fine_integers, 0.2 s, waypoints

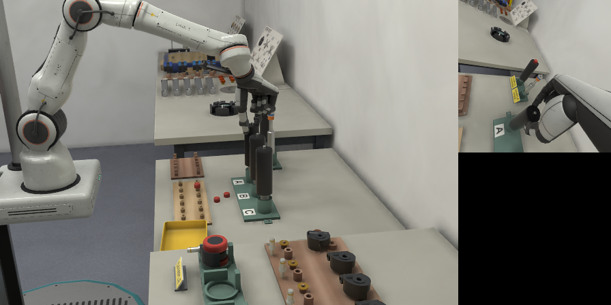R 682 69 202, -1 0 -100, 65 76 -1, 24, tips 22 35 176, 22 98 178, 9 64 89, -15 60 79, -31 59 72. Base. Camera 425 -1483 701, 11 93 -35, 99 -13 -3
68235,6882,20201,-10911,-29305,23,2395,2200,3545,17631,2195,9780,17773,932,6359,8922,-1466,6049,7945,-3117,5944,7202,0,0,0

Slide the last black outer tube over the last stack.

68238,6876,20138,-10918,-29306,24,896,2400,5047,17331,2395,8378,17473,934,6368,8923,-1426,6035,7913,-3047,5942,7191,2,1,0
